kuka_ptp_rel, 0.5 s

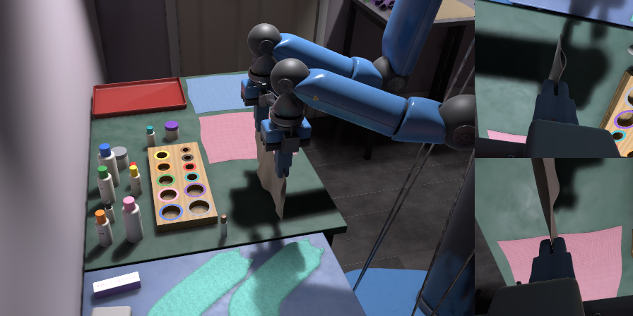R joints 23 1 113 0 -114 -99, 400 -349 945, 0 0 -100, 97 -24 0, 2. L joints -46 29 73 0 -102 122, 447 -167 946, 0 -1 -100, 97 -24 0, 2. Torso joints 772. Base. Camera 892 489 1565, -36 -71 -60, -89 45 1

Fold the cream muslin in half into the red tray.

R: GRIP(0.0)
L: GRIP(0.6)
